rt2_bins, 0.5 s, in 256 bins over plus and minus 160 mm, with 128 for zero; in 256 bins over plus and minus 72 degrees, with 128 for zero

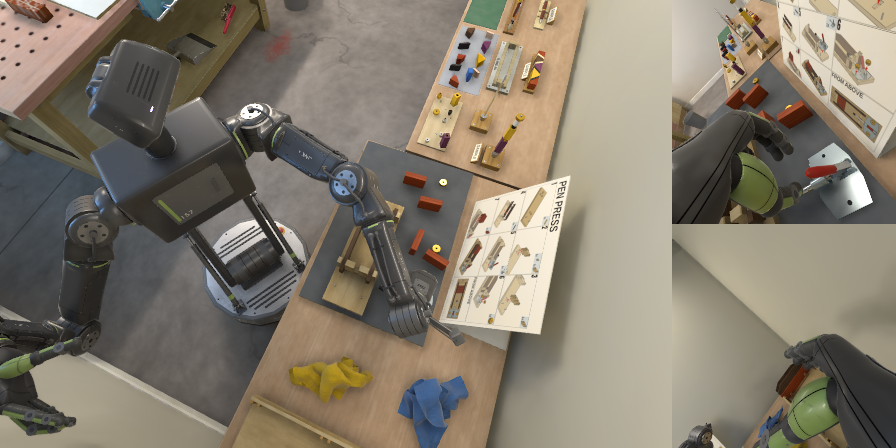R 375 -319 423, 47 88 -9, 88 -47 5, 96, tips 15 -12 123, 21 106 124, 4 106 125, -13 107 122, -28 104 102. L 595 315 142, -1 1 -100, 42 -91 -1, 33, tips 15 -23 124, 23 -70 125, 6 -71 125, -10 -40 66, -21 -39 60. Base. Camera 632 49 1030, -33 22 -92, 59 81 -2

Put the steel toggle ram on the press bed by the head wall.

0 128 128 128 128 128 128 0 128 128 128 128 128 128 128 128 128 128 128 128 128 128 128 127 128 90 128 128 128 167 128 128 128 128 128 128 128 128 128 128 128 128 128 128 128 128 128 128
